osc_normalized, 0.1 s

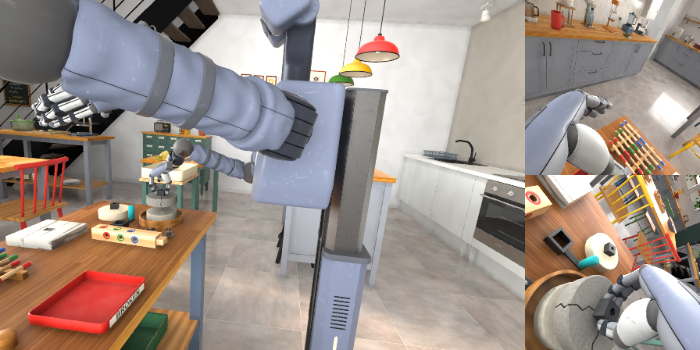R 553 -324 131, 1 -32 -95, 100 3 0, 24, tips 17 27 125, 23 67 126, 6 65 125, -10 42 56, -22 41 51. L 472 193 431, 75 -30 -59, -37 -93 0, 96, tips 15 12 123, 21 -106 124, 4 -106 125, -13 -107 122, -28 -104 102. Base. Camera 53 682 436, 9 -98 -19, -99 -10 8

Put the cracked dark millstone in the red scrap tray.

[-0.002, 0.000, 0.061, 0.000, 0.000, 0.000, 0.82, 0.000, 0.000, 0.000, 0.000, 0.000, 0.000, 0.000, 0.000, 0.000, 0.000, 0.000, 0.000, 0.000, 0.000, 0.000, 0.000, 0.000, 0.000, 0.000, 0.000, 0.000, -1.00, 0.000, 0.000, 0.000, 0.000, 0.000, 0.000, 0.000, 0.000, 0.000, 0.000, 0.000, 0.000, 0.000, 0.000, 0.000, 0.000, 0.000, 0.000]
